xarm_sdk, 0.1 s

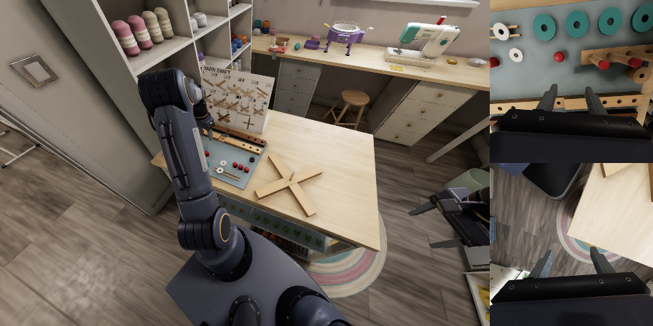R 407 -259 233, 0 0 -100, 75 66 1, 70. L 390 565 92, 0 -1 -100, -4 100 -1, 52. Base. Head 37 54. Camera 31 45 673, 47 36 -81, 61 -80 0
right.set_servo_cartesian([406.6, -258.9, 232.7, 179.7, 0.0, 131.4])
right.set_gripper_position(538)
left.set_servo_cartesian([390.1, 564.6, 91.8, -179.6, 0.2, -177.7])
left.set_gripper_position(399)
base.move(0.0, 0.0, 0.0)
head.move(37.3, 53.6)

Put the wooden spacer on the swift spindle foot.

right.set_servo_cartesian([406.7, -258.7, 232.7, 179.8, 0.0, 131.4])
left.set_servo_cartesian([379.1, 618.8, 86.8, -179.9, -0.2, -174.2])
base.move(0.1, -0.2, 0.0)
